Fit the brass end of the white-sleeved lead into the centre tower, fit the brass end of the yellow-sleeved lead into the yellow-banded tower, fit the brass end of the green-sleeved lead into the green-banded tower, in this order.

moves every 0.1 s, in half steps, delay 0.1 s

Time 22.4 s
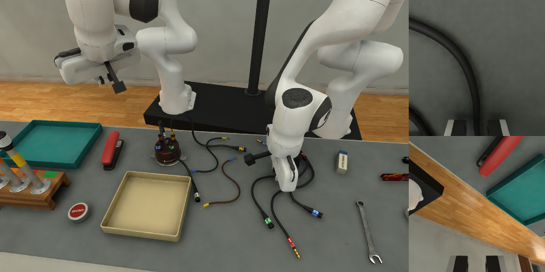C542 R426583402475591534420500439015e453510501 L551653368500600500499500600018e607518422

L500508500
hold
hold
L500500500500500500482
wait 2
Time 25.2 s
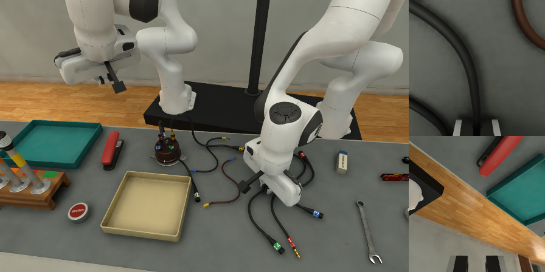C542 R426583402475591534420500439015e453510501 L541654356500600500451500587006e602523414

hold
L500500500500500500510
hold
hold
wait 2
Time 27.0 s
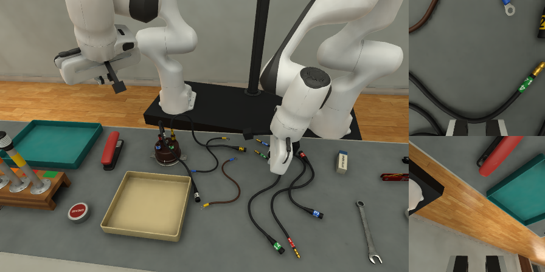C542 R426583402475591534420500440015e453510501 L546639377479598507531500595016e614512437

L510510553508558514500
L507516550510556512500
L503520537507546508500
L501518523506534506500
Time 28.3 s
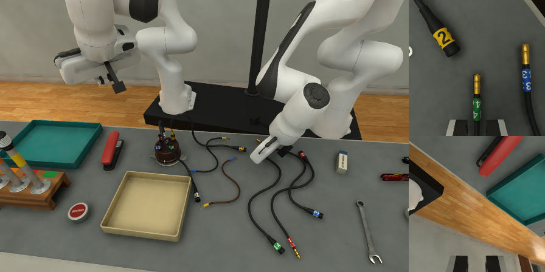C542 R426583402475591534420500439015e453510501 L545650390476594526573500569016e609515430

L495520504
L497512503
hold
hold
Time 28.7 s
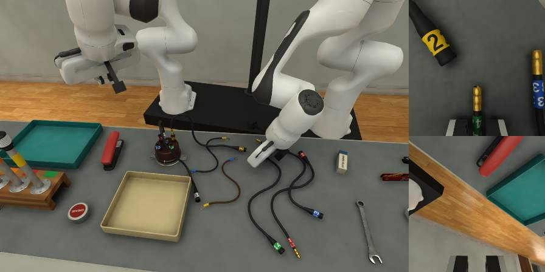C542 R426583402475591534420500439015e453510501 L544654391476594526573500569016e608516428

L500502500
hold
L500500500500502500484
hold
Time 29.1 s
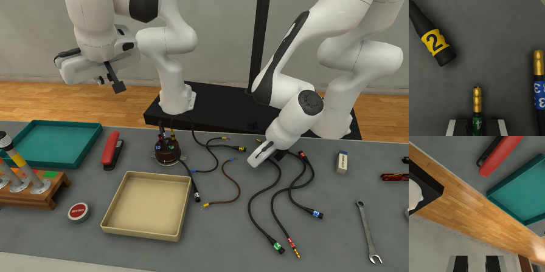C542 R426583402475591534420500440015e453510501 L544654391476594526573500568016e607516427

hold
hold
hold
hold
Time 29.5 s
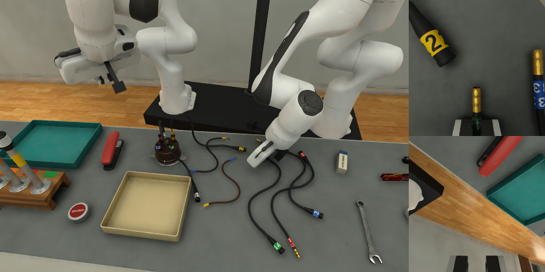C542 R426583402475591534420500439015e453510501 L544654391476594526573500568006e607516427

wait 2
Le508500491
hold
Le510500486
hold
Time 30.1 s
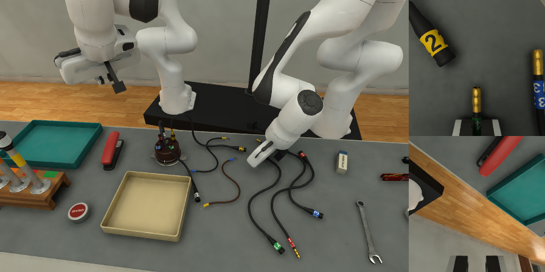C542 R426583402475591534420500439015e453510501 L544654391476594526573500568006e609516426

L501494498e513498494
L500472494497498497500
L498444488491498492500
L481416487483502486500
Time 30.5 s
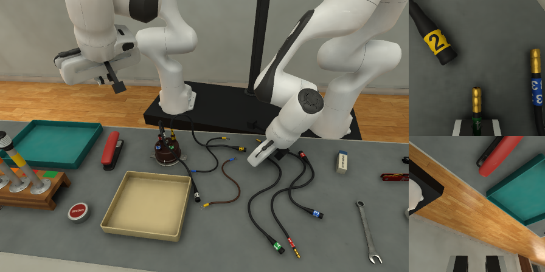C542 R426583402475591534420500439015e453510501 L544650390478595524573500569006e612514432

L463400488477502478500
L446396494473500475500
L437404498473496473500
L435416501475482472500
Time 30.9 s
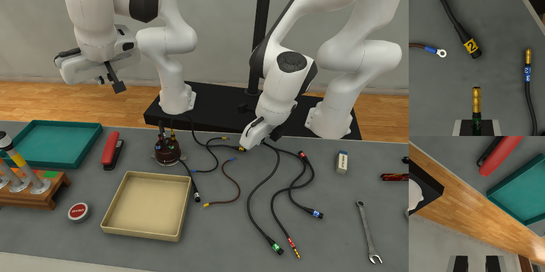C542 R426583402475591534420500440015e453510501 L535628388494600507572500569006e614512448

L439428506477466472500
L445442511479454473500
L449452511484448474500
L451460511488446474500
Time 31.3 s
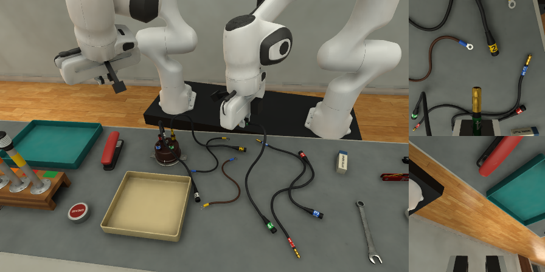C542 R426583402475591534420500439015e453510501 L522613390516598491550500587006e611513442

L451466511490444474500e469530378
L454474512494442475500
L455480510498442473500
L455486510502444472500
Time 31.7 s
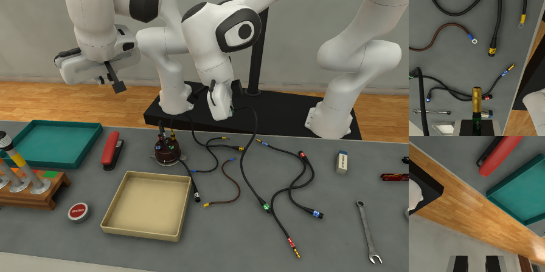C542 R426583402474591534420500439015e453510501 L512606392536593496508501600006e602521419

L455490510504444474500
L455494510509442474500
L455498510511442476500
L454502508512444478500e441584449
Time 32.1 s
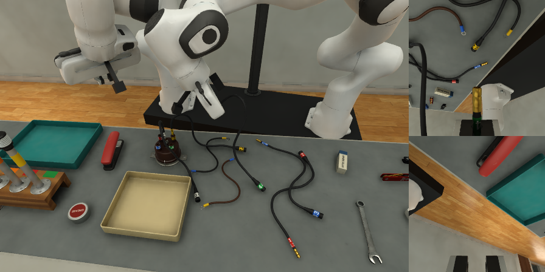C542 R426583402475591534420500439015e453510501 L502603394550585519464500593006e587535408

L456502505515442481500e452582452
L458506500518442482500
L456508501520442483500
L456510501521442487500
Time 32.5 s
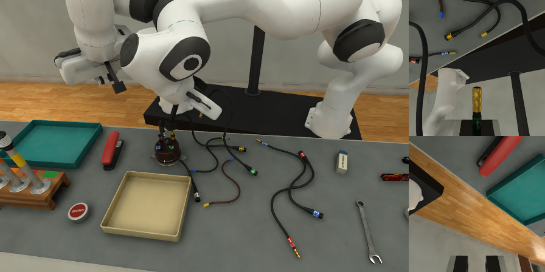C542 R426583402475591534420500439015e453510501 L493603394546574548427501568006e578550400

L459512496522440489500
L461516495522440491500
L460518493522440495500
L462520491523438499500
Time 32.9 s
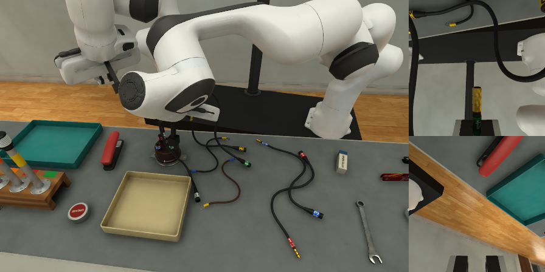C542 R426583402475591534420500439015e453510501 L484605393525562574405501531006e580555394

L464522490523438501500
L465528490524438503500
L465532488523438506500
L466538485521436508500
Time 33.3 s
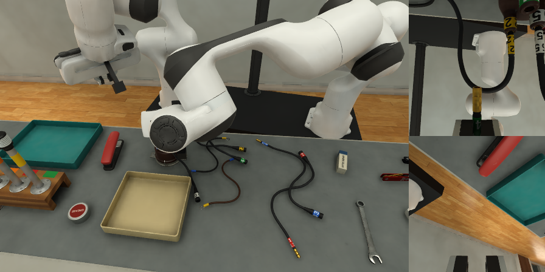C542 R426583402475591534420500440015e453510501 L476610391488548587401500486006e590551389

L469544487519440509500
L472546490516456505500e522508483
L473544494512474505500
L478534496505488503500
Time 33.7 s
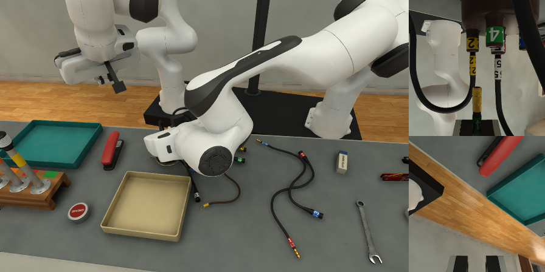C542 R426583402475591534420500440015e453510501 L469619388455536582412501452006e594552386

L485520500
hold
L500506500500498500500
L501502498
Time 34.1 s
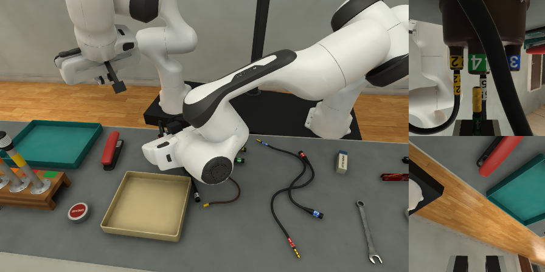C542 R426583402475591534420500439015e453510501 L467623388452534581414500449006e593554385

hold
hold
L500508500
L500514500502500501500
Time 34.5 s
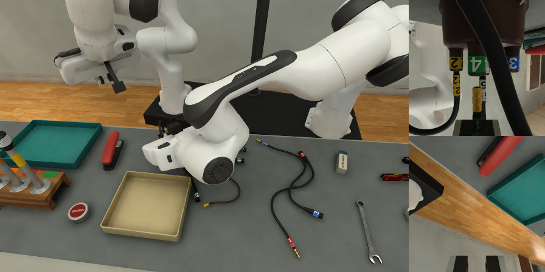C542 R426583402475591534420500440015e453510501 L467623388451534580414500448006e593554385

L501514502
L500512500
L500516500
L500522500
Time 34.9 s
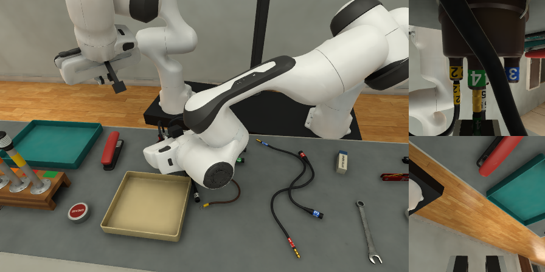C542 R426583402475591534420500439015e453510501 L467627388451533581414500448006e592556385

L500522500
L500524500
L500524500
L500524500
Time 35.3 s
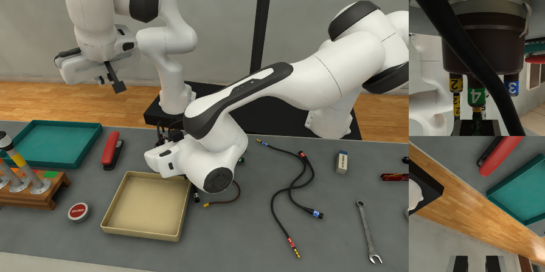C542 R426583402475591534420500439015e453510501 L467629388451532581414500449006e592558384

L500524500
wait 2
L500514500
L500506500
L500498500
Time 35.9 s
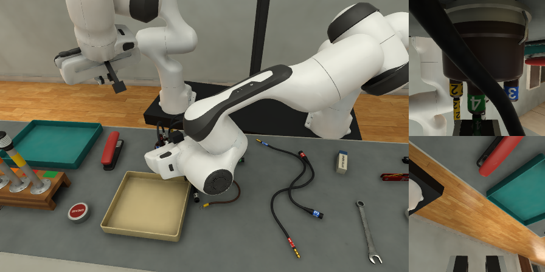C542 R426583402475591534420500439015e453510501 L467630388451532581414500449006e592559384

L500496500
hold
hold
L500496500500500500510
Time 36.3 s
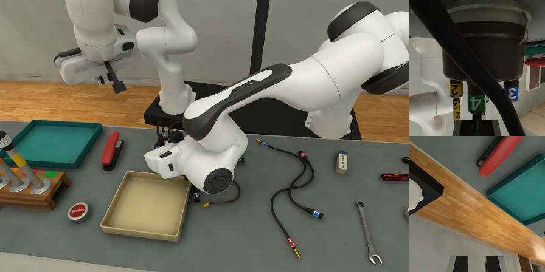C542 R426583402475591534420500440015e453510501 L467630388451533581414500448006e592558384

L500496500500500500509
hold
hold
hold
hold
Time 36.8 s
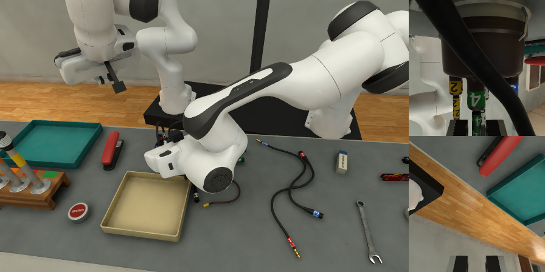C542 R426583402475591534420500439015e453510501 L467630388451533581414500448015e592558384

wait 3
L510492484
L522484464
L535472443
L538464434
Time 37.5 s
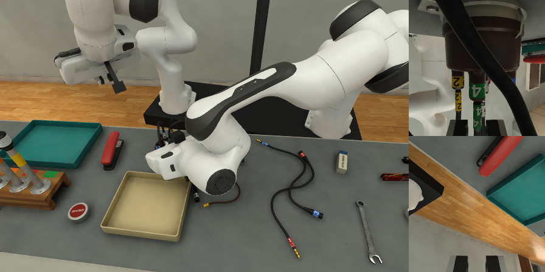C542 R426583402475591534420500439015e453510501 L470628383451533581414500448015e595556383

L540456431
L540458433
L532464448
L522474464
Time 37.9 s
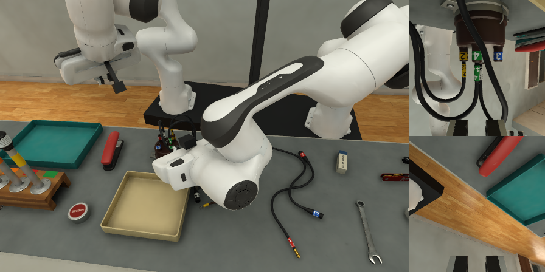C542 R426583402475591534420500440015e453510501 L479618369451533581415500448015e600554382

L509486483
hold
hold
L501500502
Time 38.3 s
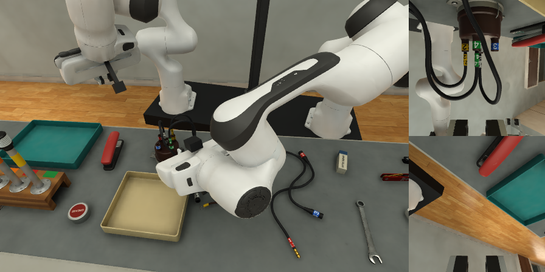C542 R426583402475591534420500439015e453510501 L481616365451533581414500448015e601554382

hold
hold
hold
hold
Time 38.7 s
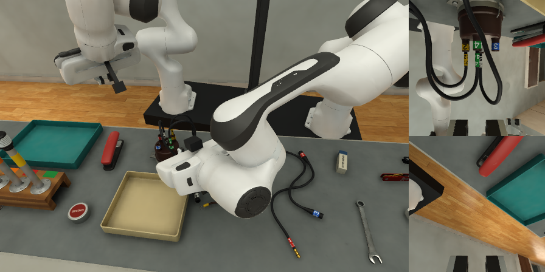C542 R426583402475591534420500439015e453510501 L481616365451533581414500448015e601553382

hold
hold
hold
hold
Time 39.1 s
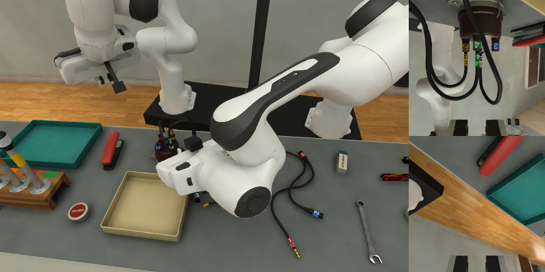C542 R426583402475591534420500439015e453510501 L481616365451533581414500448015e601553382

hold
hold
hold
hold
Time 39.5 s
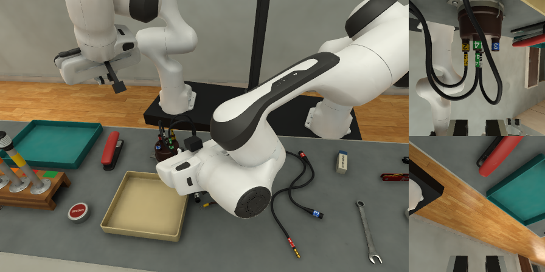C542 R426583402475591534420500440015e453510501 L481616365451533581414500448015e601553382

done
